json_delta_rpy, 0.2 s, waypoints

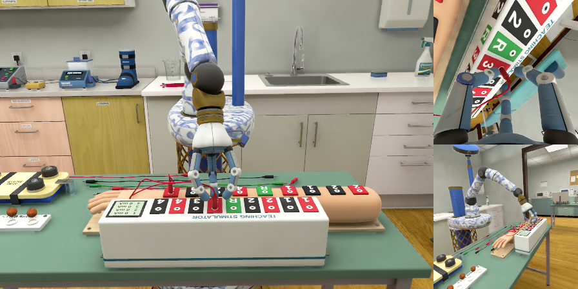R 686 61 955, 46 5 -89, 88 8 46, 31, tips 0 -21 147, 21 13 148, -21 13 148. Base. Camera 1327 74 1297, -94 -1 -34, -1 100 -2

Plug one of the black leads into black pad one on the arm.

{"arm": {"position": {"x": 1.8, "y": -1.4, "z": 5.7}, "grip": 0.19, "thumb": {"thumb_x": 0.0, "thumb_y": 0.3, "thumb_z": 0.0}, "index": {"index_x": -2.2, "index_y": -1.6, "index_z": -1.0}, "middle": {"middle_x": 1.9, "middle_y": -1.8, "middle_z": -1.1}}, "base": {"forward": 0.0, "left": 0.2, "turn_left": 0.0}}
